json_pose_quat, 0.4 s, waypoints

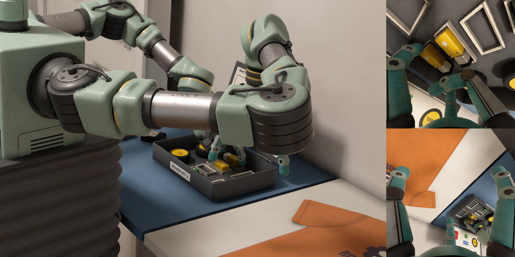R 359 -351 981, 0 0 -100, 0 100 0, 142, tips 0 -82 147, 71 41 147, -71 41 147. L 580 -52 809, 41 -6 -91, -86 29 -41, 58, tips 0 -28 102, 53 -28 148, -20 -11 147. Base. Camera -532 -1134 1494, 63 68 -37, 75 -66 6
{"right": {"position": [0.359, -0.351, 0.981], "rotation": [0.001, 0.000, -1.000, 0.000], "gripper": 0.142, "thumb": [0.000, -0.082, 0.147], "index": [0.071, 0.041, 0.147], "middle": [-0.071, 0.041, 0.147]}, "left": {"position": [0.580, -0.052, 0.809], "rotation": [0.152, -0.576, 0.789, -0.151], "gripper": 0.058, "thumb": [0.000, -0.028, 0.102], "index": [0.053, -0.028, 0.148], "middle": [-0.020, -0.011, 0.147]}, "base": [0.000, 0.000, 0.000]}

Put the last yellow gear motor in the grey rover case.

{"right": {"rotation": [0.001, 0.000, -1.000, 0.001]}, "left": {"position": [0.580, -0.051, 0.803], "rotation": [0.153, -0.576, 0.789, -0.152], "gripper": 0.043, "thumb": [0.000, -0.029, 0.102], "index": [0.041, -0.024, 0.149], "middle": [-0.009, -0.012, 0.143]}}
